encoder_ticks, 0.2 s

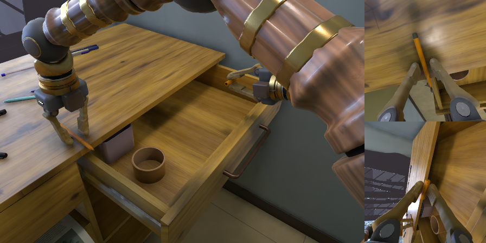R joints 68 -4 97 83 3 56 -21, 548 218 193, 78 53 -33, -26 -19 -95, 10. L joints 117 22 -46 66 38 -60 -19, 446 612 143, 0 1 -100, 69 -73 0, 24. Torso joints 224. Camera -9 454 522, 77 -14 -62, -16 -99 3
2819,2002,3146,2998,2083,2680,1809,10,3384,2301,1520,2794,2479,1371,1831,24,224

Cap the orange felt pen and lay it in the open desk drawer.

2820,2003,3147,2999,2084,2680,1808,0,3385,2300,1519,2795,2477,1370,1832,24,224
